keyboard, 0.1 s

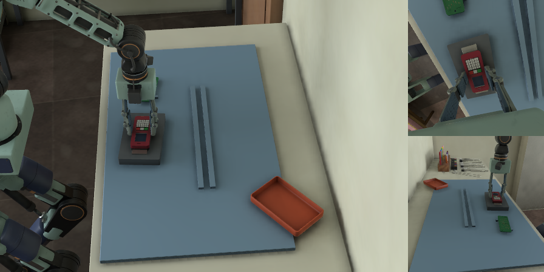R -195 1254 1326, 0 100 1, 100 0 -4, 49. Camera 1319, -2 70 72, 100 2 0

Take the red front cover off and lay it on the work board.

> r2 x10
